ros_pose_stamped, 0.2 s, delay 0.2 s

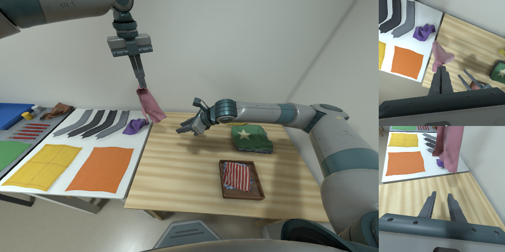R 561 -16 194, 40 60 -69, 85 -53 2, 36. L 642 129 396, 0 0 -100, 32 -95 0, 2. Base. Camera 136 -10 659, 68 -8 -73, -11 -99 0
right_pose: {position: {x: 0.5610, y: -0.0163, z: 0.1940}, orientation: {x: -0.802, y: -0.450, z: -0.348, w: 0.181}}
right_gripper: {position: 0.0356}
left_pose: {position: {x: 0.6418, y: 0.1291, z: 0.3959}, orientation: {x: 0.987, y: 0.160, z: -0.002, w: 0.001}}
left_gripper: {position: 0.0017}
base: {forward: 0.0000, left: 0.0000, turn_left: 0.000}

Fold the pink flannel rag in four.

right_pose: {position: {x: 0.5590, y: -0.0058, z: 0.1962}, orientation: {x: -0.809, y: -0.420, z: -0.370, w: 0.182}}
left_pose: {position: {x: 0.6488, y: 0.1267, z: 0.3962}, orientation: {x: 0.944, y: 0.331, z: -0.003, w: 0.001}}
left_gripper: {position: 0.0028}
base: {forward: -0.0002, left: 0.0001, turn_left: 0.001}
